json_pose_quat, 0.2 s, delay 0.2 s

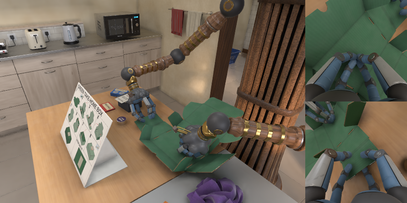R 627 -261 838, -6 68 -74, 6 -73 -68, 43, tips 0 -32 179, 32 0 179, 0 31 179, -32 0 179. L 603 34 819, 4 -53 -85, 7 -84 53, 2, tips 0 13 179, 13 3 178, 2 -9 174, -9 2 177. Base. Camera 1096 554 1487, -46 -74 -50, -85 53 -1
{"right": {"position": [0.627, -0.261, 0.838], "rotation": [0.363, -0.931, -0.039, 0.015], "gripper": 0.043, "thumb": [0.000, -0.032, 0.179], "index": [0.032, 0.000, 0.179], "middle": [0.000, 0.031, 0.179], "ring": [-0.032, 0.000, 0.179]}, "left": {"position": [0.603, 0.034, 0.819], "rotation": [0.278, 0.960, 0.040, 0.011], "gripper": 0.002, "thumb": [0.000, 0.013, 0.179], "index": [0.013, 0.003, 0.178], "middle": [0.002, -0.009, 0.174], "ring": [-0.009, 0.002, 0.177]}, "base": [0.000, 0.000, 0.000]}

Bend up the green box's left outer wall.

{"right": {"position": [0.624, -0.211, 0.861], "rotation": [0.372, -0.928, -0.035, 0.014], "gripper": 0.044}, "left": {"position": [0.602, 0.032, 0.806], "rotation": [0.274, 0.961, 0.040, 0.010], "gripper": 0.000, "thumb": [0.000, 0.008, 0.177], "index": [0.010, 0.000, 0.177], "middle": [0.003, -0.011, 0.175], "ring": [-0.007, -0.004, 0.177]}}
